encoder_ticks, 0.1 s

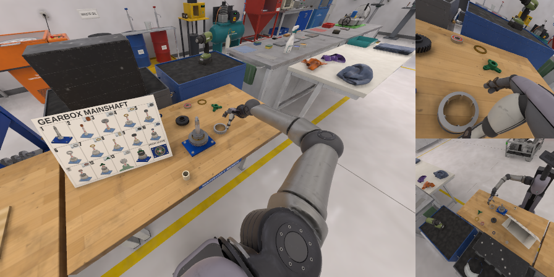R joints 105 83 63 78 -82 -36 30, 537 -471 70, 20 34 -92, 87 -50 0, 81, tips 13 -10 103, 20 89 104, 6 90 105, -8 34 55. Torso joints 770. Base. Head -35 48. Camera 114 -49 581, 55 -38 -74, -58 -82 0
3242,2992,2762,2938,1116,1643,2387,81,13,-10,103,20,89,104,6,90,105,-8,34,55,770,0,0,2048,1649,2594

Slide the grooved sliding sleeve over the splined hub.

3203,2938,2733,2921,1112,1710,2432,80,13,-10,103,20,89,105,5,89,105,-8,34,55,770,0,0,2048,1650,2593
